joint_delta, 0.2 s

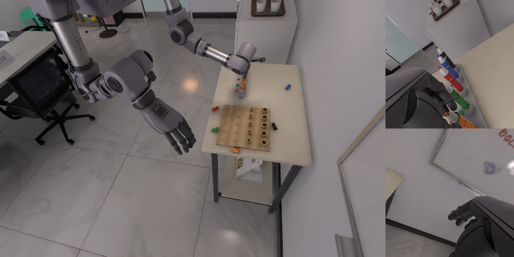R joints -11 4 136 2 -88 3, 380 -280 357, 0 0 -100, 100 0 0, 96, tips 15 -12 123, 26 105 124, 5 106 125, -16 106 122, -40 102 103. L joints 6 -1 70 -34 -93 119, 378 367 133, 1 -1 -100, 42 -91 1, 20, tips 15 -29 125, 22 -64 125, 5 -64 126, -11 -40 66, -27 -37 59. Torso joints 668. Base. Camera 658 -564 849, -38 51 -77, 87 49 -10

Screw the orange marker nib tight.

R500500500501499500500 L589525403630378737501t500500500i500499500m500499500r500500500l500500500 B500500500
